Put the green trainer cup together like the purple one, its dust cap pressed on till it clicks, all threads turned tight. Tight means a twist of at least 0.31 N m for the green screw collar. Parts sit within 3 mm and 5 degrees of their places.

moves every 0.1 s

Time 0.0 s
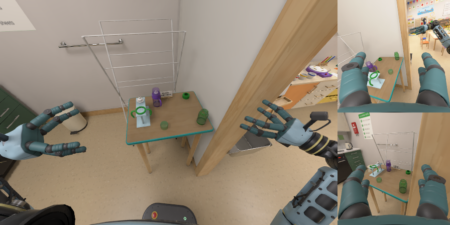C548 R576577318438507578578502562112t519434631i519566631m481566631r481434631e570621232 L433568298586507550548521415111t519566631i519434631m481434631r481566631e421619231

R500500499 L500500499
R500497499 L500497499
R500490499e500491500 L500490499e500491500
R500480499e500482500 L500481499e500482500
R500472499e501474501 L500472499e499474501
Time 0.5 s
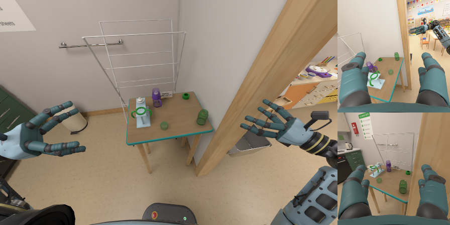C548 R576576318438507578578502562112t519434631i519566631m481566631r481434631e571621232 L433567298586507550548521415111t519566631i519434631m481434631r481566631e420618231

R500469499e502472501 L500469499e498472501
R500469499e502472501 L500469499e498472501
R500474499e499473499 L500474499e502473499
R500483499e496479498 L500483499e505479497
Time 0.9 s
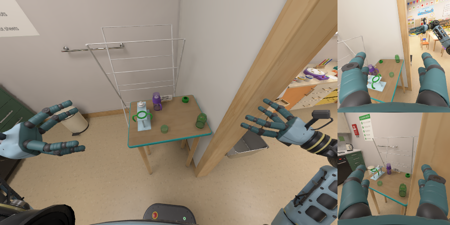C548 R576575318438507578578502562112t519434631i519566631m481566631r481434631e571621232 L433566298586507550548521415111t519566631i519434631m481434631r481566631e420618232

hold
hold
hold
hold
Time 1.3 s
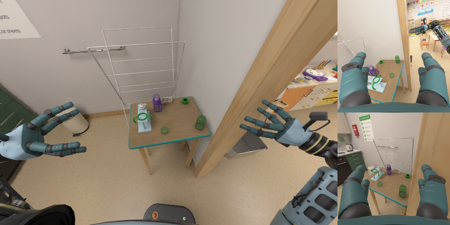C548 R576577318438507578578502562112t519434631i519566631m481566631r481434631e570621232 L433568298586507550548521415111t519566631i519434631m481434631r481566631e421619231

B501500498
B507497489
B517493474
B527489457
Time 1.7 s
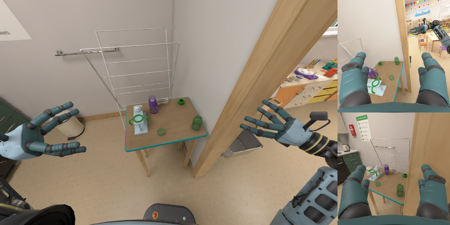C547 R576576319438507578578502562112t519434631i519566631m481566631r481434631e571621234 L433568298586506550548521415111t519566631i519434631m481434631r481566631e421619231

B534486444
B540483436
B543481431
B543481431
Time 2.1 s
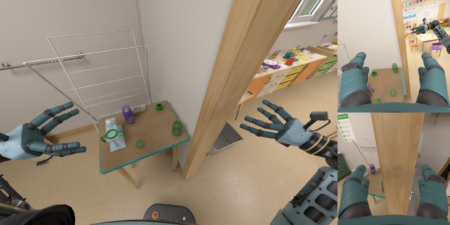C548 R576577318438507578578502562112t519434631i519566631m481566631r481434631e569621231 L433568298586507550548521415111t519566631i519434631m481434631r481566631e420618226

L502499497 B539482435
B534485444
B526488457
B517493472
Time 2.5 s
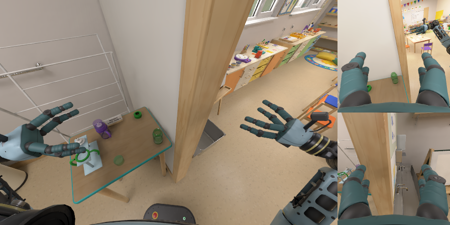C548 R576577317438507578578503562112t519434631i519566631m481566631r481434631e569621230 L433568297586507550548521415111t519566631i519434631m481434631r481566631e420618228

B507497488
hold
hold
hold
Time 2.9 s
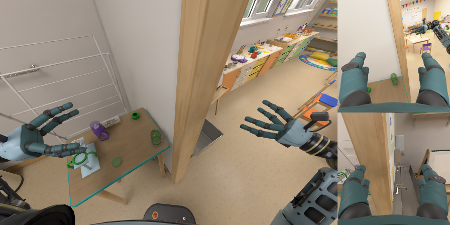C547 R576577318438507578578502562112t519434631i519566631m481566631r481434631e570621232 L433568298586507550548521415111t519566631i519434631m481434631r481566631e422619232

hold
R502501502
hold
hold
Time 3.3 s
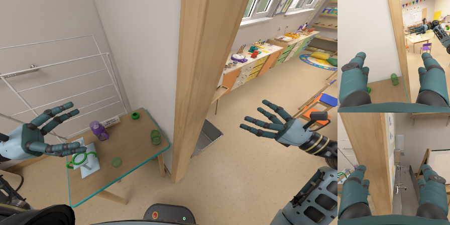C548 R576577318438507578578502562112t519434631i519566631m481566631r481434631e570621232 L433568298586507550548521415111t519566631i519434631m481434631r481566631e421619231

hold
R494509499499500500500t500506500i500494500m500494500r500506500 L494507499494499501500t500494500i500506500m500506500r500494500
R489521500498499500500t500512500i500488500m500488500r500512500 L488516501487496503500t500488500i500512500m500512500r500488500e487494487
R479537500497498500500t500512500 L476531503475492507500t500488500i500512500m500512500r500488500e472483470
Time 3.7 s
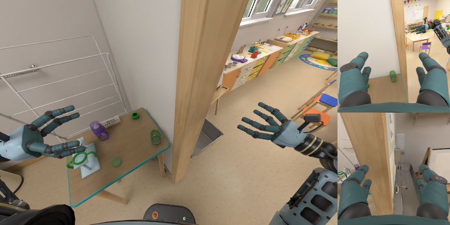C548 R574581318437508577578503563100t519442632i519558632m481558632r481442632e568621230 L430571298585513551549515414100t519558631i519441631m481441631r481559631e419618230

R471549498496498500500t500510500i500489500m500489500r500511500 L464543504465486510500t500490500i500511500m500511500r500489500e464476463
R462558495495498500500t500506501i500490502m500490502r500510502 L455552504459480512500t500493501i500511502m500511502r500489502e464472464
R456562492494498499500t500503500i500497500m500497500r500503500 L451556504457474514500t500497500i500503500m500503500r500497500
R452563488494497499500t500508501i500487501m500487501r500513501e468489453 L451559505458468515500t500491501i500513501m500513501r500487501
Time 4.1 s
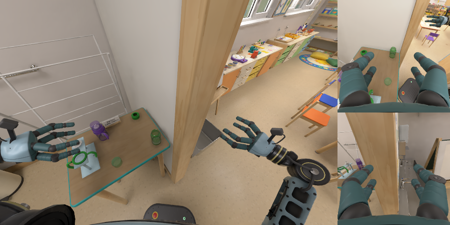C547 R561600317436512576576506564083t519450632i519549632m481549632r481451632e556621221 L416589301569547554567485428082t519550632i519451632m481451632r481549632e409610219

R449561484494497499500t500520499i500470497m500470497r500530497e481484445 L452560505460463517500t500481500i500529498m500529498r500471498
R446558479494498499500t500504500i500495500m500495500r500505500e491479440 L454562504465459518500t500496500i500505500m500505500r500495500
R443554475495499499500t500493499i500510499m500510499r500490499e497476441 L456563503470456520500t500507499i500491499m500491499r500510499
R439549472495500499500i500518499m500518499r500482499e494472446 L459564502477455521500i500482499m500482499r500518499
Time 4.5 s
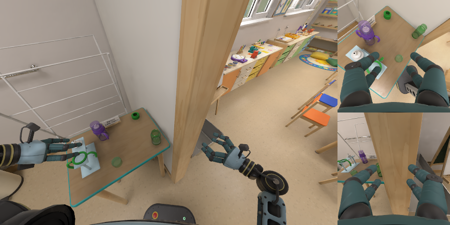C547 R543619311435517574575509565071t519455632i519542632m481542632r481458632e550615202 L400611302532580552594480473070t519545632i519458632m481458632r481542632e404603211

R436543470496501499500e495470452 L463562501483456521500
R432538472497502499500e499471458 L473551501489464518500
R430534475498503499500e514477467 L482538500494474514500
R428533485500505498500e535491484 L491521500498484509500
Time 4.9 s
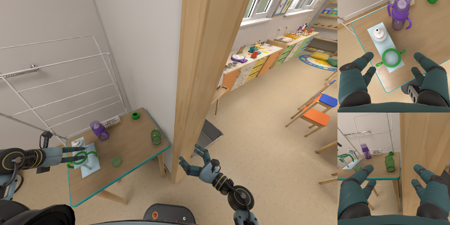C547 R521632303437520575578510562083t519450631i519550631m481550631r481450631e550606188 L390628302497589546599497513083t519550631i519450631m481450631r481550631e407603207

R428534495501506498500e544507505
R434536512503508497500e541525532
R442539528505509497500e536537559
R454540544506509497500e529540579
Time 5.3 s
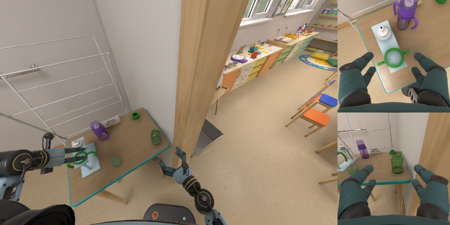C547 R498643308446518582584506554083t519450631i519550631m481550631r481450631e562612195 L389629302492589546598500517083t519550631i519450631m481450631r481550631e409603206

R466541551506508497500e515534584
R480533547506506497500e503522570
R489524537
R495513522503502499500
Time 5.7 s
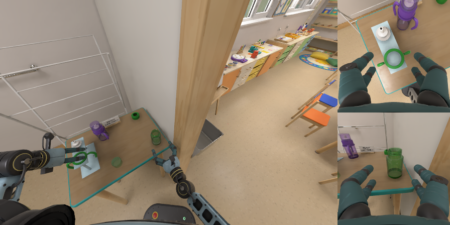C548 R490653322452514586587500549083t519450631i519550631m481550631r481450631e565621218 L389629302492589545598500517083t519550631i519450631m481450631r481550631e409603205

hold
hold
R502500501
hold
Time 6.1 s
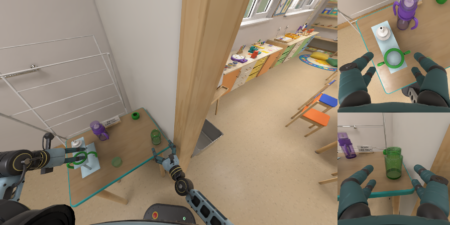C548 R490654324452513587588500548083t519450631i519550631m481550631r481450631e565621223 L389629302492589546598500517083t519550631i519450631m481450631r481550631e409603206

hold
hold
hold
R501500499 L502500499
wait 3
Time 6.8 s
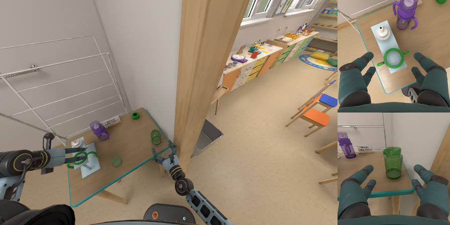C548 R490655324452513587588500548083t519450631i519550631m481550631r481450631e565621223 L389630302492589546598500517083t519550631i519450631m481450631r481550631e409603206

R499502504
R495504510 L501500500
R489507520 L501504503
R484508529 L500510507499501500500
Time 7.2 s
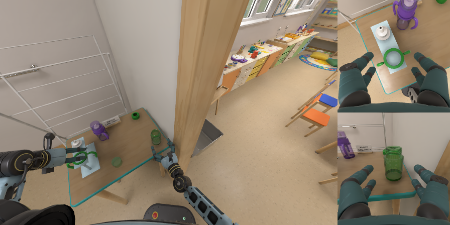C547 R488656328452513587588500548083t519450631i519550631m481550631r481450631e564622226 L389630303492589546598500517083t519550631i519450631m481450631r481550631e409603206

R481508535499500500500 L499521513499502500500
R480507536 L498529516500502500500
R484505530 L498528515
R488503522t500505500i500494500m500494500r500506500 L499522511t500495500i500505500m500505500r500495500e502506508
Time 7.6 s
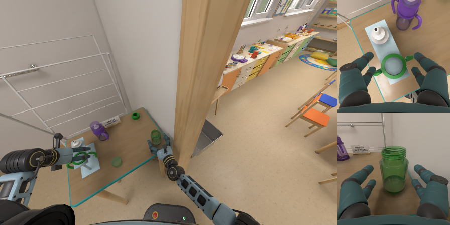C548 R482659339452514587588500548083t519450631i519550631m481550631r481450631e557622238 L389639307493589545599500515083t519550631i519450631m481450631r481550631e408604208

R494502512t500511500i500488500m500488500r500512500 L500513506t500489500i500511500m500511500r500489500
Rt500511500i500488500m500488500r500512500 Lt500489500i500511500m500511500r500489500
R500500501t500511500i500488500m500488500r500512500 Lt500489500i500511500m500511500r500489500
Rt500512500i500488500m500488500r500512500 Lt500498500i500503500m500503500r500497500
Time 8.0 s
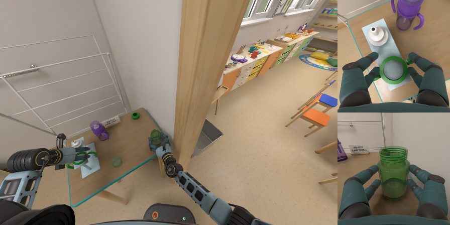C548 R480659341452514587588500548059t519463631i519538631m481537631r481462631e555621242 L388642309493589545599500515059t519537631i519462631m481460631r481540631e408605210

Rt500501500i500498500m500498500r500502500 Lt500495499i500509499m500509499r500491499
Rt500504499i500491499m500491499r500509499 Lt500491499i500515498m500517498r500483498
Rt500509498i500482497m500483497r500516497 Lt500488498i500519497m500521497r500479497
Rt500513498i500478496m500479496r500521496
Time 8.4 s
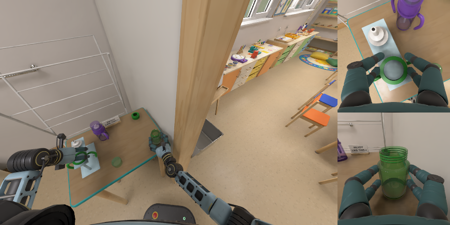C548 R480659341452514587588500548056t519464631i519536631m481536631r481464631e555621242 L388642309493589545599500515035t519528630i519476630m481462631r481538631e408605210

Lt500505501i500493501m500505500r500495500
Li500488502m500506500r500494500
Lm500507500r500493500
Lr500492499
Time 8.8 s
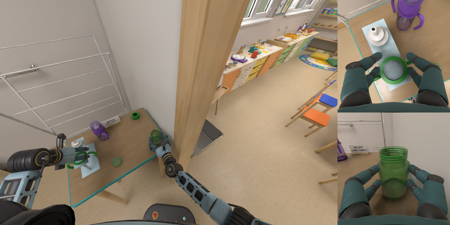C548 R480659341452514587588500548056t519464631i519536631m481536631r481464631e555621242 L388642309493589545599500515050t519534631i519468631m481461631r481539631e408605210

Lm500509499r500491499
Lm500510499r500490499
Lm500511499r500489499
Lm500512499r500488499
Lm500513499
Lm500514499r500487499
R500495499500499500500 L501495499r500486499
R497488499500498500500 L501486499m500515498r500485498
R488484497499495499500 L501470499500501500500m500516498r500484498
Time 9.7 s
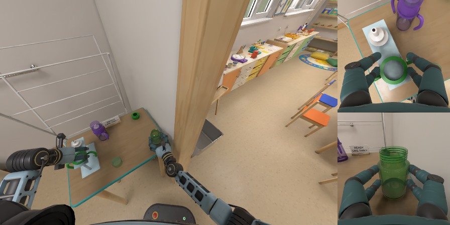C548 R480658341452514586587500549056t519464631i519536631m481536631r481464631e555621241 L389640309493589546599500515051t519534631i519466631m481462631r481538631e408605210

R474486493498490498500 L501451499499502501500r500483498
R461490490498485498500 L505439501499505500500m500517498e477493518
R452494489498480498500 L512436504498510500500m500518498r500482498e472491526
R447496488499477499500 L526447511497516500500m500519497r500481497e471490532
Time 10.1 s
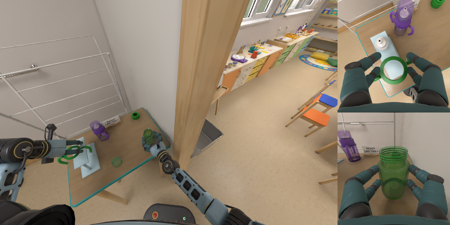C547 R469654339440517578579499561056t519464631i519536631m481536631r481464631e551621243 L390623310495589545599500510051t519534631i519466631m481462631r481538631e401603215

R445499487499476501500 L543463520497521501500r500480497e470488537
R448503487500477501500 L557479527497526501500m500520497
R453507488501479502500 L566490531497530500500m500521497r500479497
R463511491502483501500 L570496533498533499500m500521496r500478496
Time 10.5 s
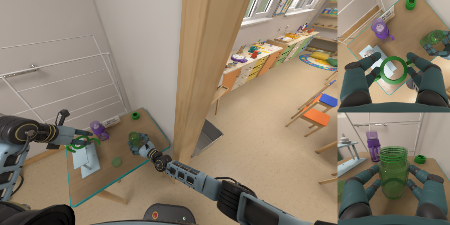C548 R451654334424516563564501577056t519464631i519536631m481536631r481464631e551613263 L403614316504591542599501488051t519534631i519466631m481462631r481538631e391598227

R477515495502488501500 L572498533500534498500m500522496r500477496e479481554
R489514498501492501500 L572499532501534498500m500523496e486482556
L571500532503532498500r500476496e495487557
L564509528503528497500m500524496r500475496e504496548
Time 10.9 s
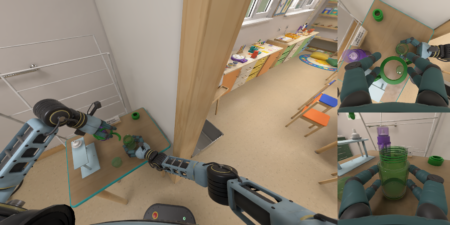C548 R443659332416514552552500585055t519464631i519536631m481536631r481464631e543606271 L430614328522591536586500448051t519534631i519466631m481462631r481538631e386592246

L552524523503523497500m500525495r500474495
L536541516503517497500
L521557508m500526495r500473495
L509559503502505499500m500526494r500473494
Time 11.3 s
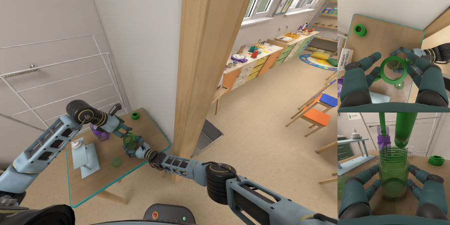C548 R443659332415514551552500586055t519464631i519536631m481536631r481464631e542606271 L443625335531589532573499431051t519534631i519466631m481462631r481538631e388595253

L504550499m500527494r500472494e508514488
L502534498m500528494r500471494
Lr500471493
L501507499m500529493r500470493
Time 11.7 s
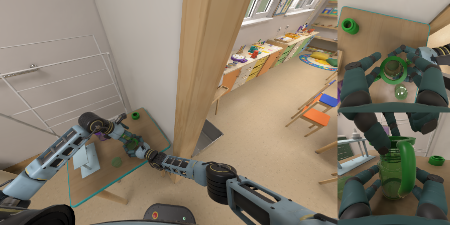C548 R443659332415514551552500586055t519464631i519536631m481536631r481464631e542606272 L444638335532589532571500430051t519534631i519466631m481462631r481538631e391598250

R501499499 Lr500469493
Lm500530493
Lm500531493r500468492
Lm500531492
Lm500532492r500467492
Lr500466491
R501498498 Lm500533491
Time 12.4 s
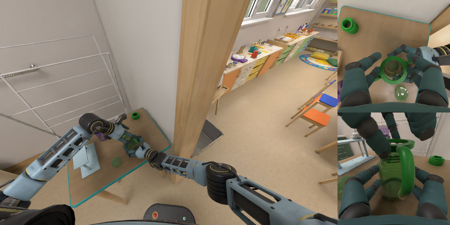C548 R443659332415514551552500586055t519464631i519536631m481536631r481464631e542606272 L444639335532589532571500430051t519534631i519466631m481462631r481538631e391598250

Lm500534491r500465490
hold
Lm500535490r500464490
hold
Lm500536490r500463489
hold
L501501499m500537489r500462488
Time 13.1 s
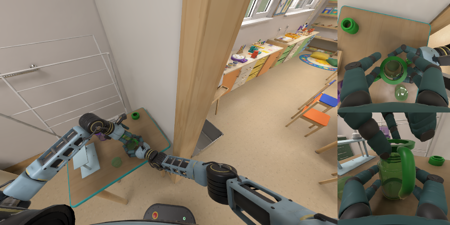C548 R443659332415514551552500586055t519464631i519536631m481536631r481464631e542606271 L444639335532589532571500430051t519534631i519466631m481463631r481537631e391598250

L501503500
L500505500m500538488r500461488
L500506500m500539488
L500506499r500460487
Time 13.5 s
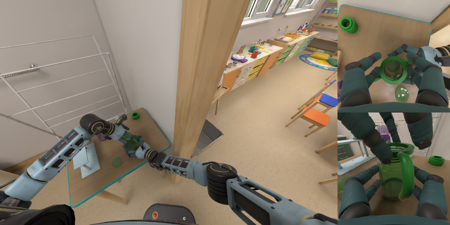C548 R443659332415514551552500586055t519464631i519536631m481536631r481464631e542606271 L444641335532589532571500430051t519534631i519466631m481463631r481537631e391599250

L501506499m500540487
L501506499
L501506499r500459487
L501506498m500541487
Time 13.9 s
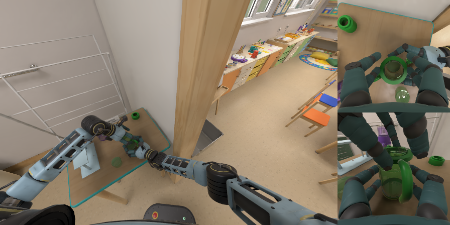C548 R443659332415514551552500586055t519464631i519536631m481536631r481464631e542606271 L444643335532589533571500430051t519534631i519466631m481463631r481537631e391599250

L501506498
L501506498r500458486
L501506499m500542486
L501506499
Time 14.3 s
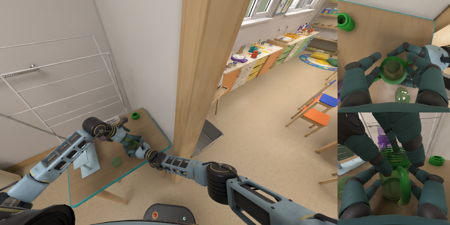C548 R443659332415514551552500586055t519464631i519536631m481536631r481464631e542606271 L444645335532589532571500430051t519534631i519466631m481463631r481537631e392600249

L501506499m500543486
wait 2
R501498499501500500500
L501500499
hold
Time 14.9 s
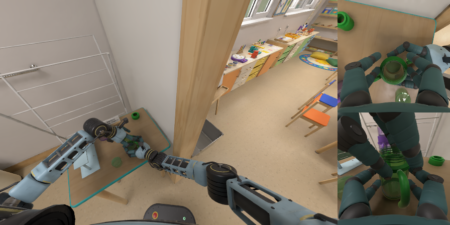C548 R443659332415514551552500585055t519464631i519536631m481536631r481464631e542606271 L444647335532589532571500430051t519534631i519466631m481463631r481537631e392600249

hold
Lt500513500i500487500m500532493r500468493
Lt500516500i500484500m500527496r500473496
Lm500525497r500475497
Lm500523497r500477497
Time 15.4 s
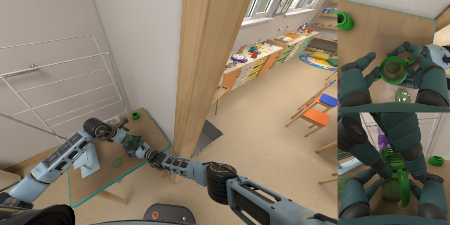C548 R443659332415514551552500585055t519464631i519536631m481536631r481464631e542606271 L444646335532589532571500430078t519548632i519454631m481462632r481538632e392600249

Lm500521498r500479498
Li500498500m500518498r500481498
Lm500516499r500484499
Lm500514499r500486499
Lm500512499r500488499
Lm500509500r500490500
Lm500507500r500493500
Lm500505500r500495500
Lm500503500r500497500
Lm500501500r500499500
